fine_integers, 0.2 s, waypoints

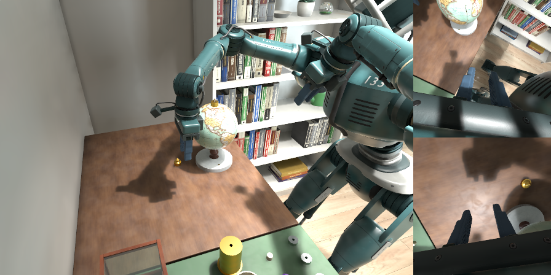R 549 -134 145, 7 0 -100, -3 -100 0, 39. L 247 -26 318, 12 -46 -88, -97 -26 1, 26. Base. Camera 704 518 616, -27 -80 -53, -95 32 -1
54902,-13358,14481,31377,-399,1174,3879,24678,-2632,31845,22072,-16886,5540,2579,0,0,0

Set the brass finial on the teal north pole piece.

56689,-18843,10585,31139,3565,-157,3879,24671,-2649,31841,22068,-16888,5531,2579,-4,-4,0
